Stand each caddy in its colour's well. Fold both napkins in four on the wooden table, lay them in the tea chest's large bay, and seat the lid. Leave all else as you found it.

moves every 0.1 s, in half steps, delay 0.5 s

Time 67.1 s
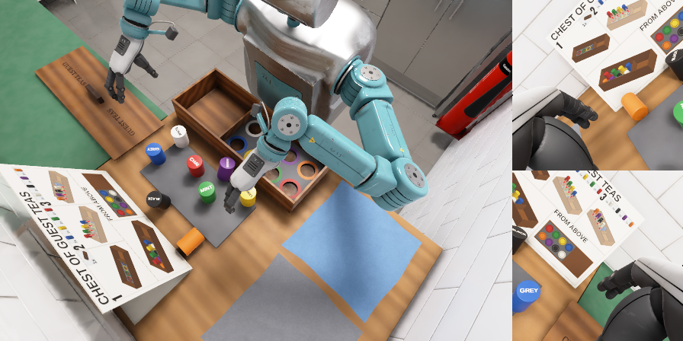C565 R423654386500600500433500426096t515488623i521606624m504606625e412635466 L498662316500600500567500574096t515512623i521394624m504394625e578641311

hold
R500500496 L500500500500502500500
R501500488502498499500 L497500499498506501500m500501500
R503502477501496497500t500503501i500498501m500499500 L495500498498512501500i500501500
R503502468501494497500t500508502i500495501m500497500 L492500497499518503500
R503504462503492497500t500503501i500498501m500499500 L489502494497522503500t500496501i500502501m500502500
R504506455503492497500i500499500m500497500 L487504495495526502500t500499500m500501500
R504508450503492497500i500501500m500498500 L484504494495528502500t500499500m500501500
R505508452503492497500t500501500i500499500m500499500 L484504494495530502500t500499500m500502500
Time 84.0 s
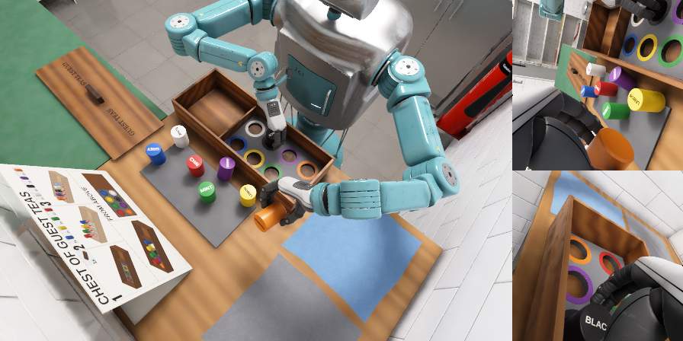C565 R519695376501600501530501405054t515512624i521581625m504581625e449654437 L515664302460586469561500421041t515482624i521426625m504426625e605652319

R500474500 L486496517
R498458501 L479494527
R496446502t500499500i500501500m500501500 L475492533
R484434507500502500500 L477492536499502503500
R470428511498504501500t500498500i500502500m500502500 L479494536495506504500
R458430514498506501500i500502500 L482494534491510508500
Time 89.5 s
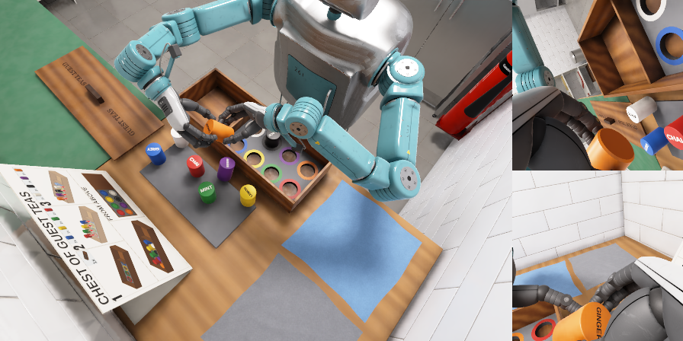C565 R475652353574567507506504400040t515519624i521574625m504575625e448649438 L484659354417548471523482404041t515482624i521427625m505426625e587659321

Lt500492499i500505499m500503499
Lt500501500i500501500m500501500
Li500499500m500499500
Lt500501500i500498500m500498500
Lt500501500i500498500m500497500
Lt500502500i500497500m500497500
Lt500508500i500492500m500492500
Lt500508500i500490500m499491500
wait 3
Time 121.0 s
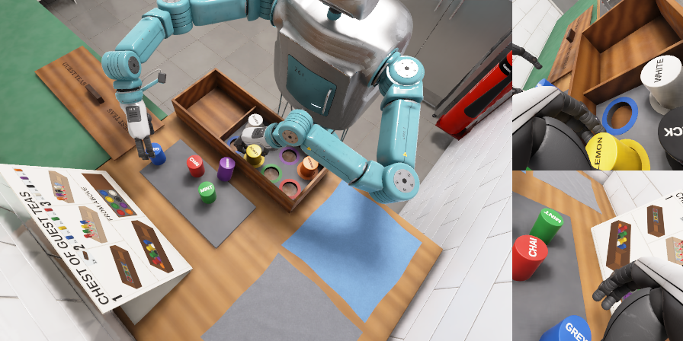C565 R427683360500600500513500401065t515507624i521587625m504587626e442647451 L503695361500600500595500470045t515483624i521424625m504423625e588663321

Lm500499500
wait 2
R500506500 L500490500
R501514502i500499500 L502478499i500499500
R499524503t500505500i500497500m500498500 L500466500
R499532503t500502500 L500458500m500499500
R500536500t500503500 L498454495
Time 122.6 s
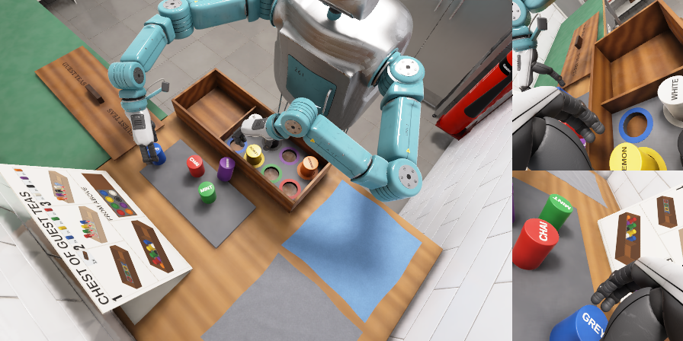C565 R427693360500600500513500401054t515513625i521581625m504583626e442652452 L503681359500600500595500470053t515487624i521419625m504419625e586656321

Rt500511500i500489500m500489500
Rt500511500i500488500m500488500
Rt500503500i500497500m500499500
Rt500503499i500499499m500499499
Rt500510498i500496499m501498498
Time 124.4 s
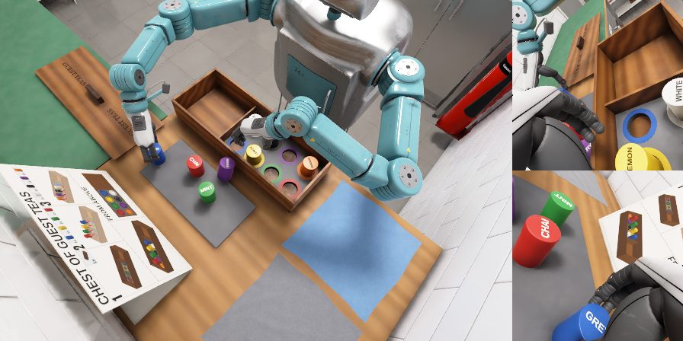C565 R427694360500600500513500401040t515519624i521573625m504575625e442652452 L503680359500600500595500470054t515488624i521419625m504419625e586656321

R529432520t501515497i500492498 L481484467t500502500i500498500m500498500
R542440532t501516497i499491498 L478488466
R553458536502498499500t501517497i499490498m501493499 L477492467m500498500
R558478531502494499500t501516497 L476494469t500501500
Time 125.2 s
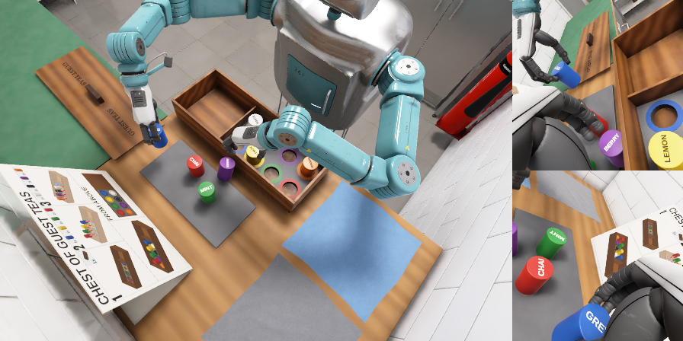C565 R436672366499600500514500401039t516519624i521573625m504575625e440642458 L496675347500600500595500470059t515490624i521416625m504416625e583654321

R583498520500478500500 L463504475500486500500t500501500
R583498516499480498500 L461506476500482500500
R582500512501484497500 L462508478498482501500t500501500i500499500m500499500
R581502506 L462506478498482501500t500501500
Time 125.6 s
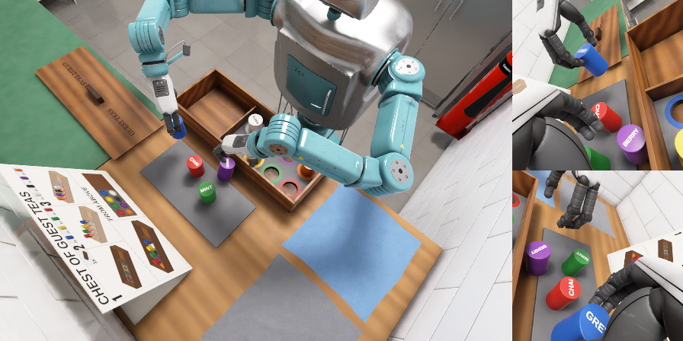C565 R451671372500600500525500403039t516519624i521573625m504575626e439642463 L490675341500600500597500474061t515492624i522415625m504415625e578653323

R583508501500496500500 L463506479498484501500i500499500e474490511
R586518493e507490471 L463508481501488502500t500501500e476490510
R575528491 L466512482501492502500
R553536492 L470514482498494501500
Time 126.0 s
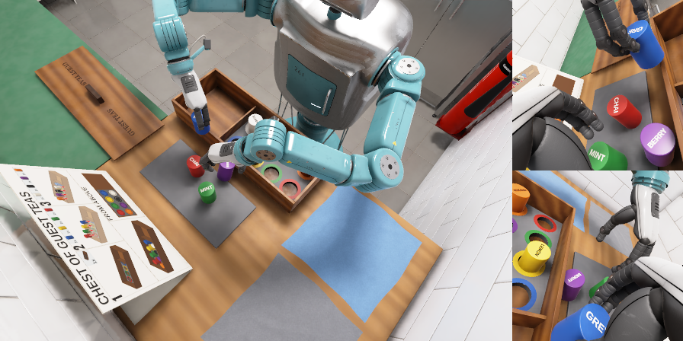C565 R469671375500600500539500408039t516519624i521573625m504575626e439642463 L482676336501600500599499486063t515492624i522414625m504414625e572652325

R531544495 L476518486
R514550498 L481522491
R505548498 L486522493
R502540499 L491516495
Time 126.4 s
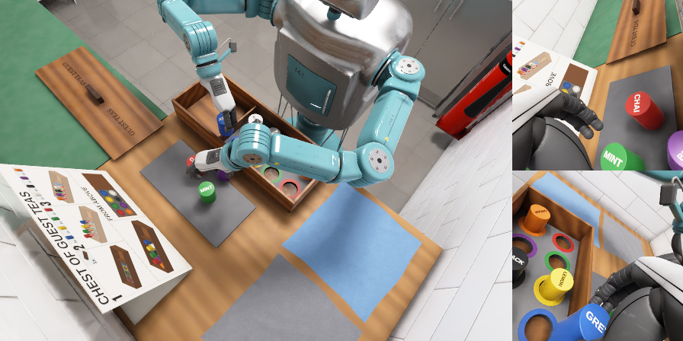C565 R486674374499600500541500409039t516519624i521573625m504575626e441641457 L474678331500600501600500495065t515493624i522413625m504413625e567650328

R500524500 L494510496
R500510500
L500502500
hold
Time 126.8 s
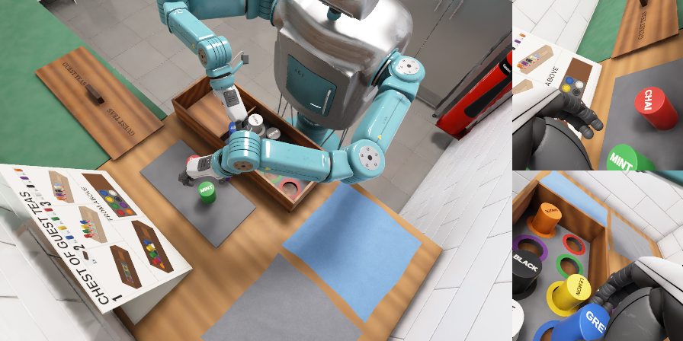C565 R490684374500600500541500409039t516519624i521573625m504574626e441645455 L470682329500600500600500496065t515493624i522413625m504413625e563652330

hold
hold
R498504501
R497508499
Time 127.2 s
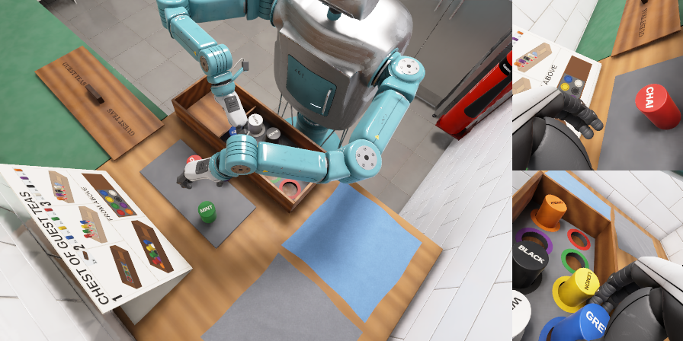C565 R491687374500600500541500409039t516519624i521573625m504574626e441647455 L469683329500600500600500496065t515493624i522413625m504413625e562652330

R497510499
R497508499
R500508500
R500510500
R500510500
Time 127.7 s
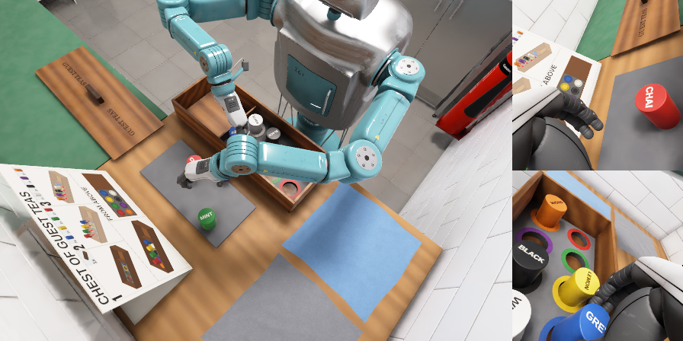C565 R490688374500600500541500409039t516519624i521573625m504574626e441648456 L469684329500600500600500496065t515493624i522413625m504413625e562652330

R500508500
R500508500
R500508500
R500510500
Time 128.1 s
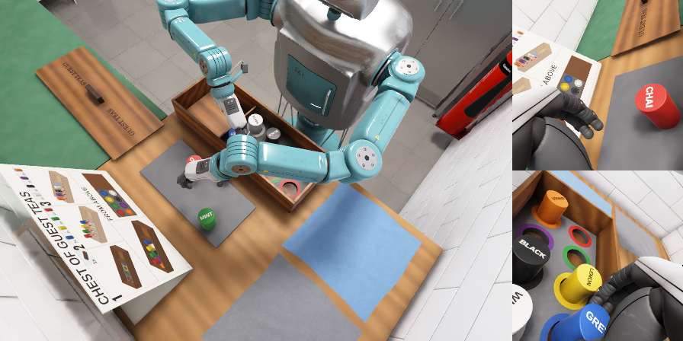C565 R490690373500600500541500409039t516519624i521573625m504574626e441649456 L469683329500600500600500496065t515493624i522413625m504413625e562652330

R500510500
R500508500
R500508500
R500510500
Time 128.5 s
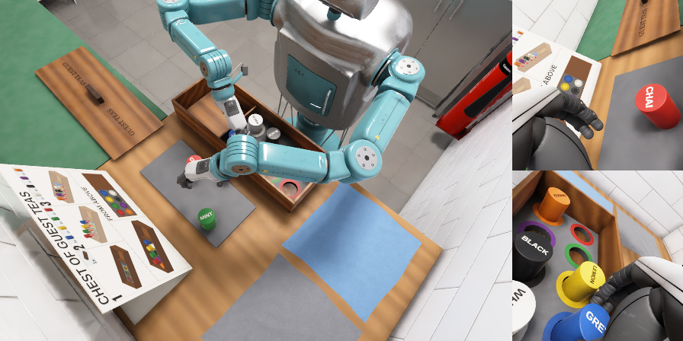C565 R490692373500600500541500409039t516519624i521573625m504574626e440650456 L469683328500600500600500496065t515493624i522413625m504413625e563652330

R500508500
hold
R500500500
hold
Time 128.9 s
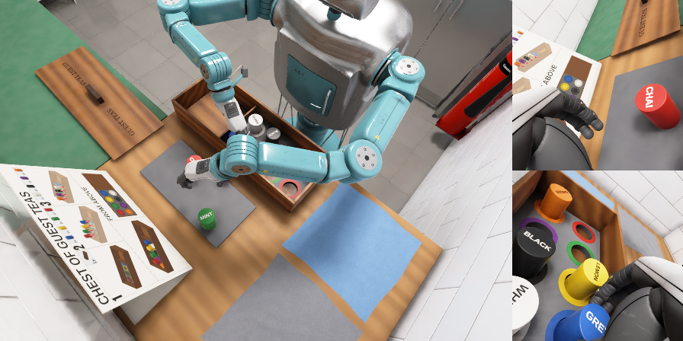C565 R490694373500600500541500409039t516519624i521573625m504574626e440651456 L469683328500600500600500496065t515493624i522413625m504413625e562652330

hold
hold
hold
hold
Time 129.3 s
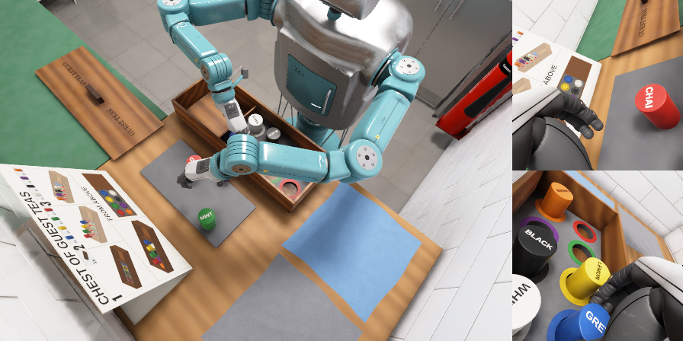C565 R490694373500600500541500409039t516519624i521573625m504574626e440651456 L469683329500600499600500496065t515493624i522413625m504413625e562652330

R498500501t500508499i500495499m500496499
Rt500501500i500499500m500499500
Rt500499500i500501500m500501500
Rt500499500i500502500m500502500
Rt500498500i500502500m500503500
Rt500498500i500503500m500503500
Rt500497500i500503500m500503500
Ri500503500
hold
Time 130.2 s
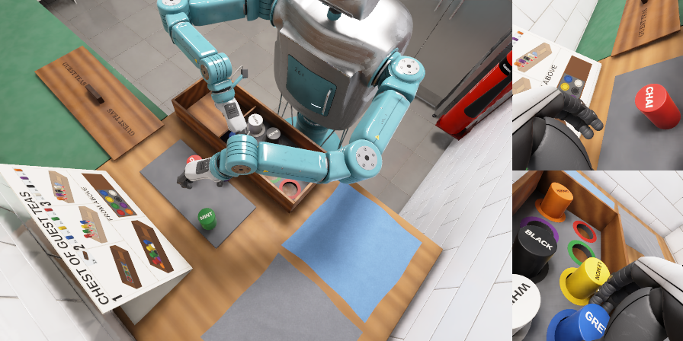C565 R490694374500600500541500409044t516517624i521575625m504577626e440651456 L469683329500600500600500496065t515493624i522413625m504413625e562652330

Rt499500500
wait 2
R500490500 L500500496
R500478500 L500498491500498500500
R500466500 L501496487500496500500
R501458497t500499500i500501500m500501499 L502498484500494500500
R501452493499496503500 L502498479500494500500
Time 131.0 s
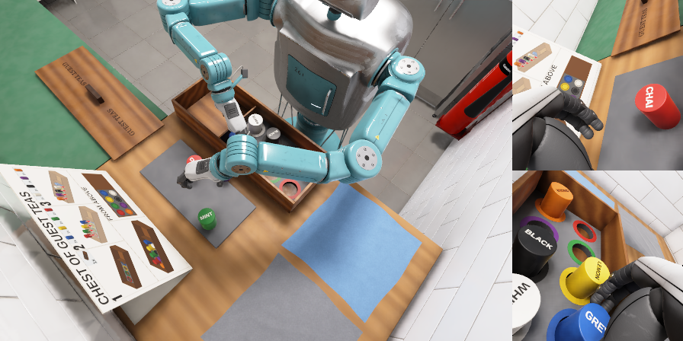C565 R490694373500600500541500409050t515514624i521579625m504580626e440651456 L469683329500600500600500496065t515493624i522413625m504413625e562652330

R501450487496490506500t500498500i500503500m500502500 L502498475500492500500
R498452475492480512500t500497500i500503500m500502500 L502498475500494500500
R495460465491474515500m500502500 L502500475500496500500
R497476458491474515500t500497500i500503500m500503500 L502500475500496500500
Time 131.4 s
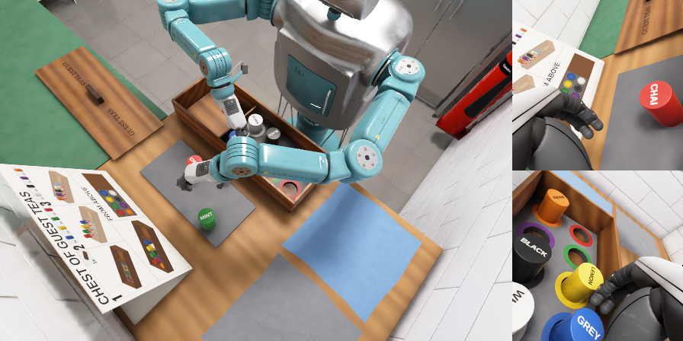C565 R490688373500600500541500409050t515514624i521579625m504580626e441648456 L469683326500600500600500499065t515493624i522413625m504413625e563652330

R494494457492478512500 L502500475
R491508454492482512500t500497500i500503500m500503500 L502500475
R488518453493486510500e513506470 L502502475
R487526455496488506500t500497500i500503500m500503500e512508473 L504502479
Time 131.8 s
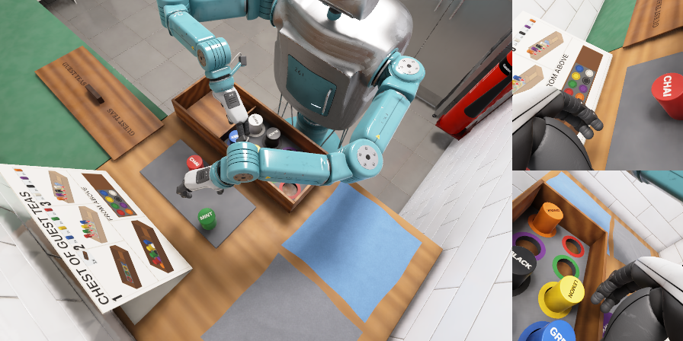C565 R489678368493600495552499415055t515512624i521582625m504582625e442644451 L470683321500600500600500503065t515493624i522413625m504413625e563651330

R488528462496492506500 L502502484
R491526469497494503500t500498500 L501502487
R493518479 L500502491
R498510490
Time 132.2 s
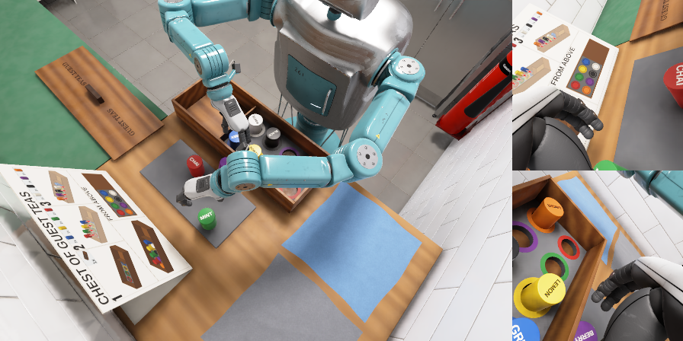C565 R487679358485598488564500423061t515509624i521585625m504585625e445644444 L470683315500600500600500504065t515493624i522413625m504413625e562651330

R498504496
hold
hold
R499508503498500501500 L499506494
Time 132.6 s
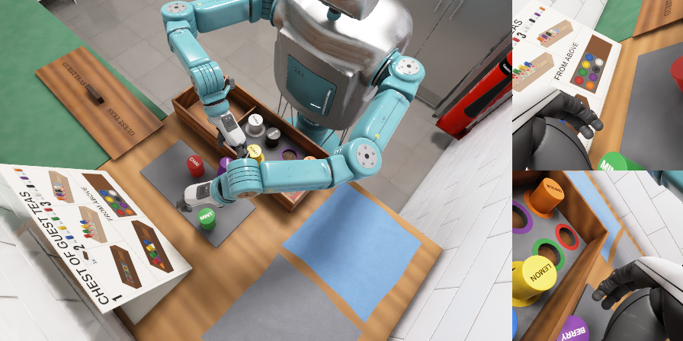C565 R485684351484598486567501426065t515507624i521587625m504587625e447647439 L471683312500600500600500504065t515493624i522413625m504413625e562651331

R498516501t500501500i500499500 L501512487
R497526499m500499500 L500520485502498499500
R497532499500498500500t500502500i500498500m500498500 L498528486
R496536500t501504500i500497500 L498534490500500500500t500495500i499503500m500502500
R495534498t500501500i500498500m500498500 L500536496t500498500
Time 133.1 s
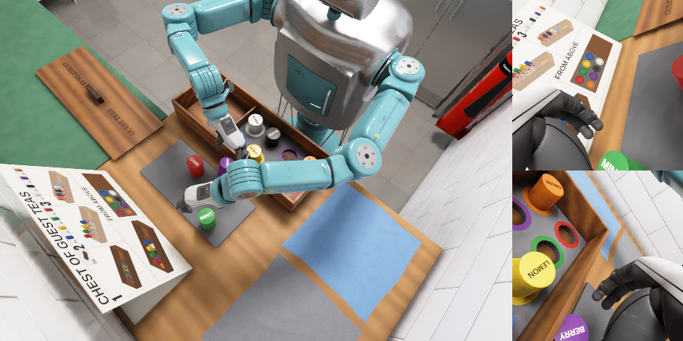C565 R485684351484598486567500426065t515507624i521587625m504587625e447647439 L471684312500600500600500504065t515493624i522413625m504413625e561651331

R498528495t500503500i500497500 L501528497t500497500
R498518496t500499500i499500500 L502520499t500501500m500501500
R499508498t500499500i500501500 L500510500t500501500
Rt500499500i500501500 Lt500501500
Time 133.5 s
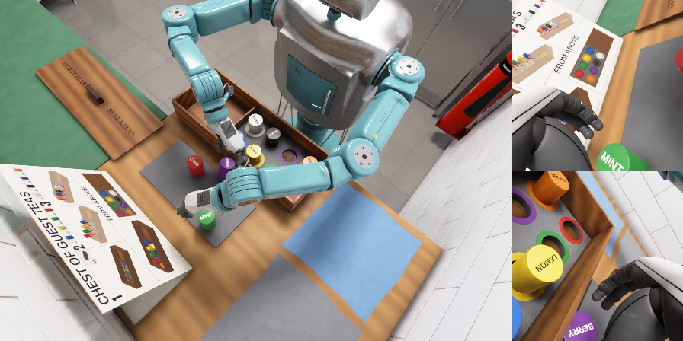C565 R484690351483597485568500427063t515508624i521585625m504586625e447651440 L470688309500600501600499505065t515493624i522413625m504413625e560653331

Lt500499500
Lt500499500
Rt500502500i500497500m500497500 Lt500498500i500503500m500503500
Rt500508500i500491500m500492500 Lt500492500i500508500m500508500
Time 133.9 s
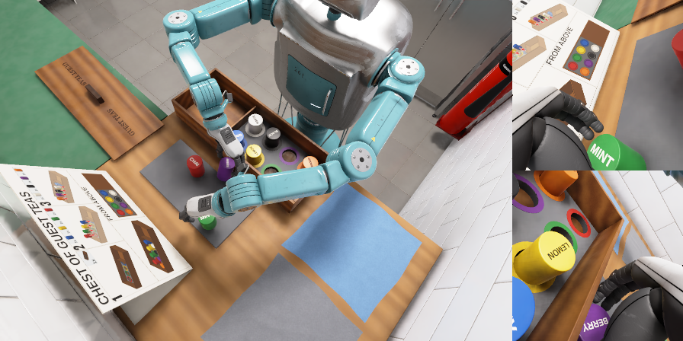C565 R484695350483597485568500427059t515510625i521583625m504584625e447653440 L471694309500600500600500505060t515491624i521416625m504415625e561656331

Rt500512500i500488500m500488500 Lt500488500i500512500m500512500
Rt500511500i500488500m500488500 Lt500489500i500512500m500512500
Rt500509500i500495500m500495500 Lt500491500i500505500m500505500
Rt500502499i500499499m500499499 Lt500498500i500502500m500500499
Rt501509498i500496499m500498499 Lt501492498i500505499m500501499
Rt501514497i499492498m500495498 Lt501486497i500509498m500504499
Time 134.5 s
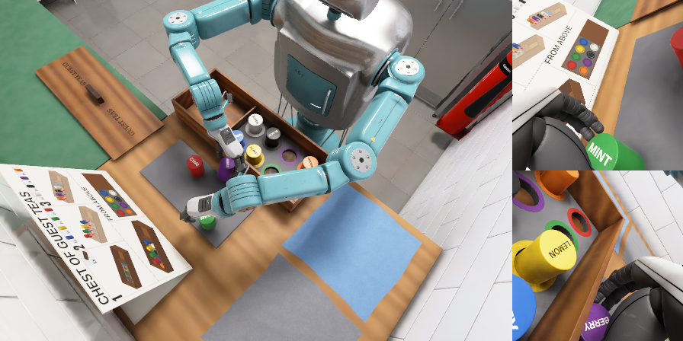C565 R484695350483597485568500427051t515513625i521578625m504579625e447653439 L471694309500600500600500505051t515487625i521421625m504420625e561656331

Rt501515497i499491498 Lt501484497i500510498m500505499
Rt501516497i499489498m501493498 Lt501483497i500512498m500507499
hold
hold
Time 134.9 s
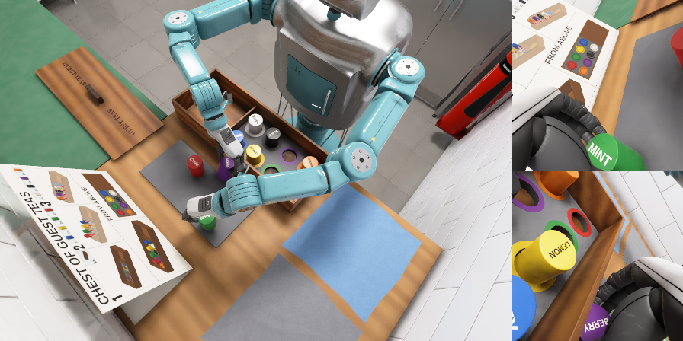C565 R484695350483597485568500427042t515517625i521574625m504575626e447653439 L471694309500600500600500505042t515483625i521426626m504425625e561656331

Rt500515497
hold
R500490500 L500494500
R500476500 L500488500
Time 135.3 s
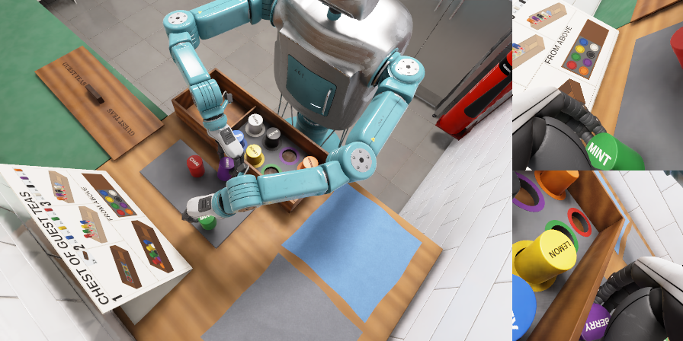C565 R484696350483597485568500427040t515519624i521573625m504574625e447653439 L471694309500600500600500505040t515482624i521427626m504426625e561656331

R500458500 L500478500
R500446500 L500472500
R504432498501504497500e503458497 L500466500
R509422500502508495500 L500464500
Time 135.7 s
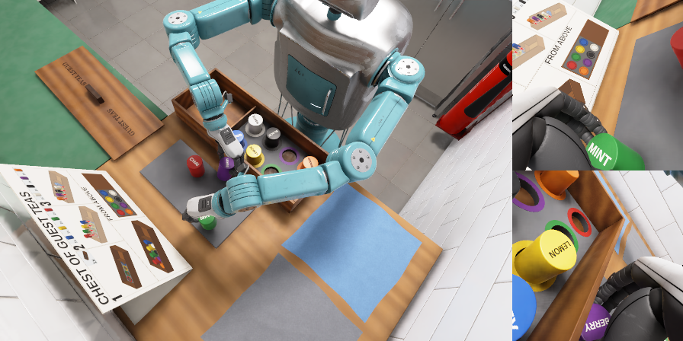C565 R484695350483597485568500427040t515519624i521572625m504574625e447653439 L471694309500600500600500505040t515482624i521428626m504427625e561656331

R519422503505514491500 L500466500
R528434503508520488500 L501470502
R537460505510522487500 L503474501
R545484508510520487500 L506474499500502500500
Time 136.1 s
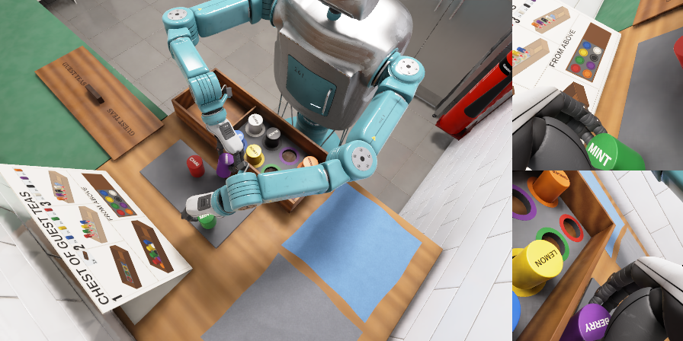C565 R484686350484598485568500427040t515518624i521572625m504574625e447647439 L471689309500600500600500505040t515482624i521428626m504427625e560653332

R557496514509520485500 L513476499
R567498519509522485500 L516478497500504500500
R576498523509522485500e509480492 L521478497500504500500
R580498524509520485500 L525478498500506500500
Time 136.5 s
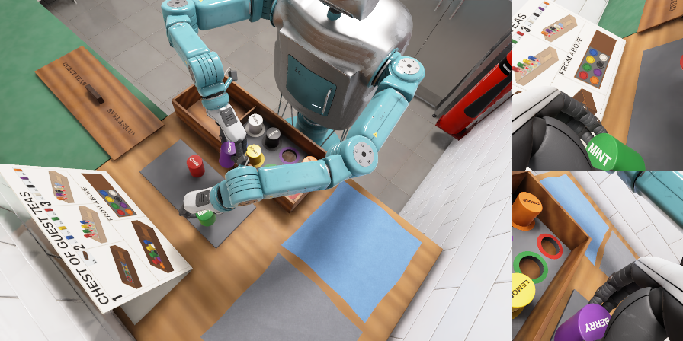C565 R488671351489599491559499419040t515518624i521572625m504574625e449640437 L471682309500600500600500505040t515482624i521428626m504427625e560650332

R581500525508516488500 L530478498500506500500e528488483
R580500524507514490500 L533480496500506500500
R576502523506508493500 L536482497501508502500
R571508523503504497500 L540486498501510502500
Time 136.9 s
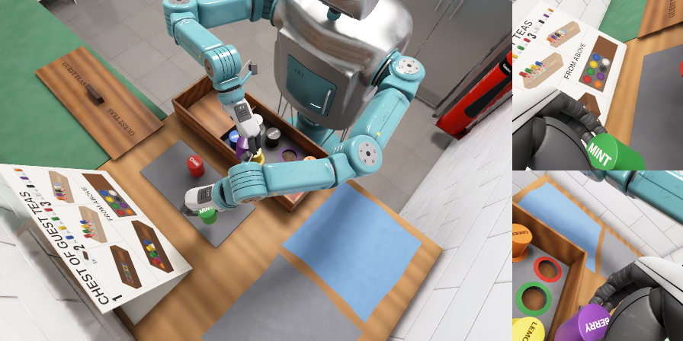C565 R502670354499600498545499411040t515518624i521572625m504574625e451637434 L473677308500600500600500503040t515482624i521428626m504427625e562648330

R565526519 L544488496500510500500
R557544516 L544488496502510499500
R537550510 L538490496502508499500
R515546504e503516492 L534494498499508498500
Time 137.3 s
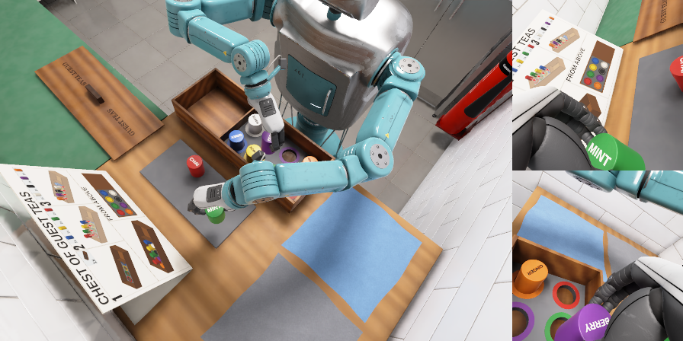C565 R519670360507600503535501406040t515518624i521572625m504574625e455633430 L480673308500600500600500498040t515482624i521428626m504427625e569647327

R503538503 L526496499500506500500
R501526502 L519498498500504500500
R500514500
hold
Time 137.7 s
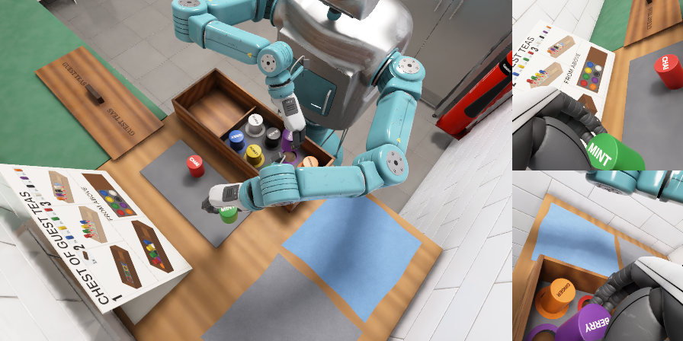C565 R532677364508600504534501406040t515518624i521572625m504574625e459635425 L489670307499600500600501491040t515482624i521428626m504427625e576648323

L500500500
hold
hold
R500504500t502516497i500490498m500493498
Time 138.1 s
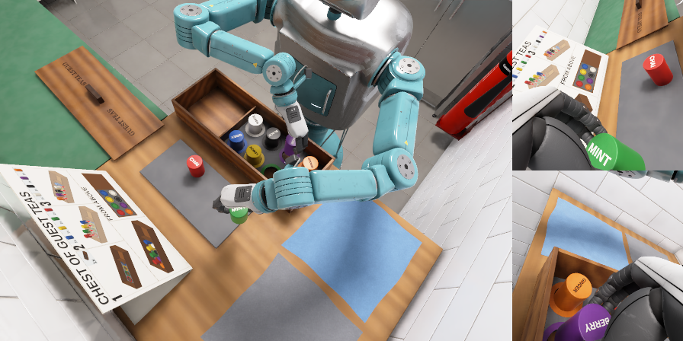C565 R533684364508600504534501406040t515518624i521572625m504574625e459638424 L494670307500600500599500487040t515482624i521428626m504427625e580648322

R499508498
R499508498
R499508498
R500508500
R500508500
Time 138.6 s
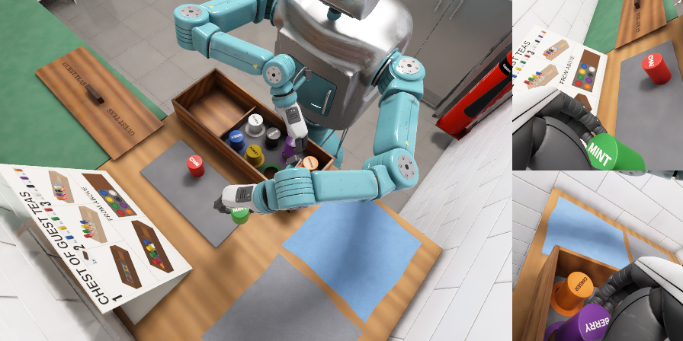C565 R533684364508600504534501406040t515518624i521572625m504574625e459638424 L494670307500600500599500487040t515482624i521428626m504427625e580648322

R500508500
R498508501
R498508501
R500510500
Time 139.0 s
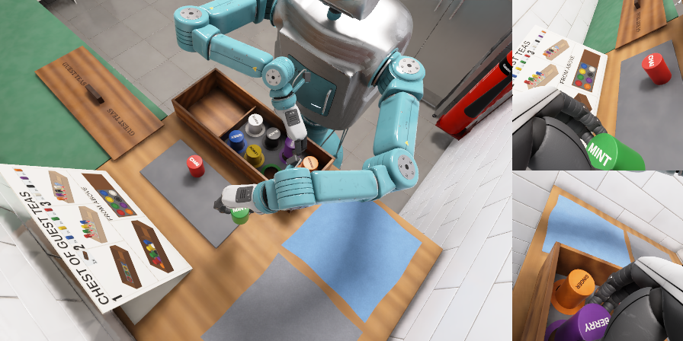C565 R533686364508600504534501406040t515518624i522572625m504574625e459639424 L494670307500600500599500487040t515482624i521428626m504427625e580648322

R500510500
R500508500
R500508500
R500508500
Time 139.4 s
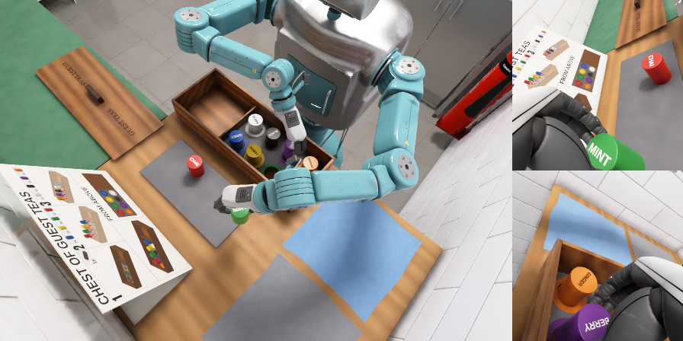C565 R533688364508600504534501406040t515518624i522572625m504574625e459640424 L494670307500600500599500487040t515482624i521428626m504427625e580648322

R500508500
R500508500
R500508500
R500508500
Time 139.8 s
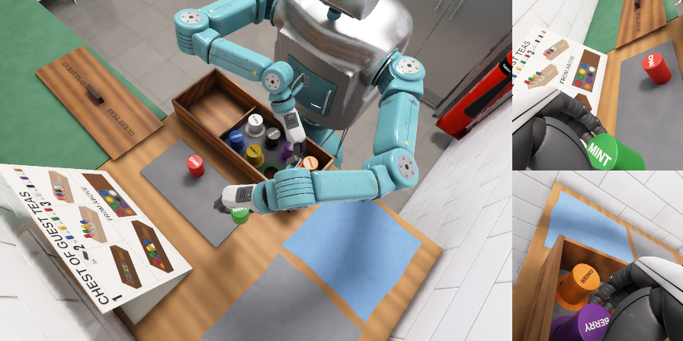C565 R533690364508600504534501406040t515518624i522572625m504574625e458641424 L494670307500600500599500487040t515482624i521428626m504427625e580648322

R500508500
R500510500
R500510500
R500508500 Lt502483497i498511497m501506498
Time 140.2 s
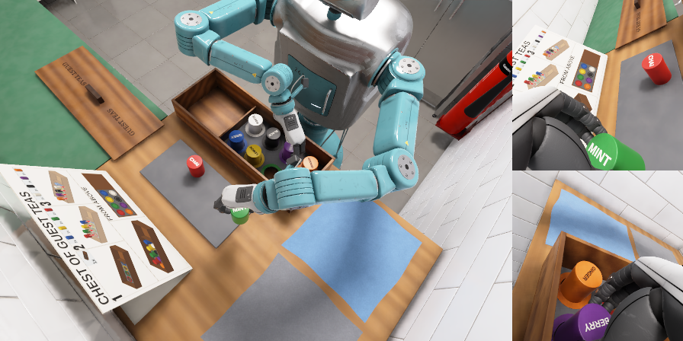C565 R533692364508600504534501406040t515518624i522572625m504574625e458643424 L494670307500600500599500487040t515482624i521428626m504427625e580648322

R500508500
R500508500
hold
R500500500
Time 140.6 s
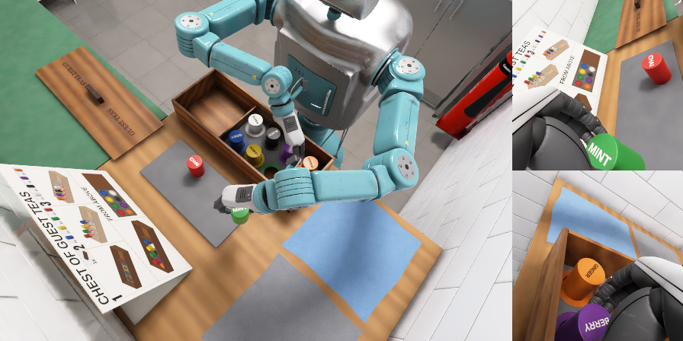C565 R533694364508600504534501406040t515518624i522572625m504574625e458644424 L494670307500600500599500487040t515482624i521428626m504427625e580648322

hold
hold
hold
hold
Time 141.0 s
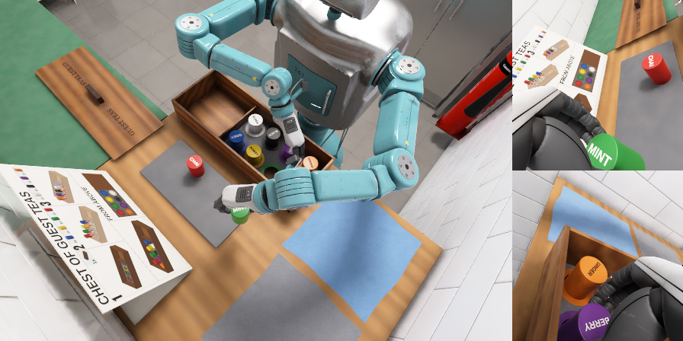C565 R533695364508600504534501406040t516519624i522572625m504574625e458645424 L494670307500600500599500487040t516482625i520428625m504427625e580648322

Lt500483497i500511498
Rt500512498i499492499m500495499
Rt500505500i500497500m500498500
Rt500499500i500501500m500501500
Rt500499500m500501500
Rt500499500i500502500m500502500
Rt500498500i500502500m500502500
Rt500496500i500506500m500504500
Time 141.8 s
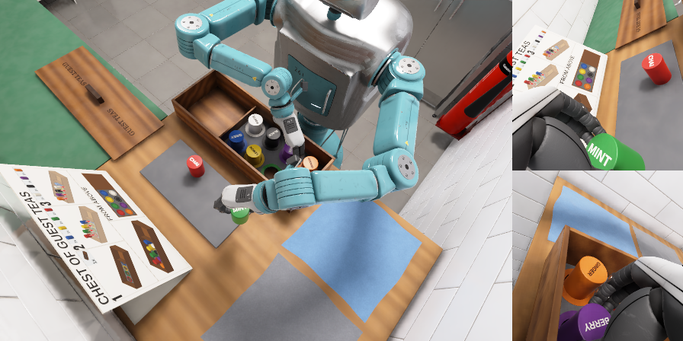C565 R533695364508600504534501406040t516518624i521573625m504574625e458644424 L494670307500600500599500487040t515482624i520427625m504427625e580648322

Rm500504500
Rt500498500
hold
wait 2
R500486500 L504500505
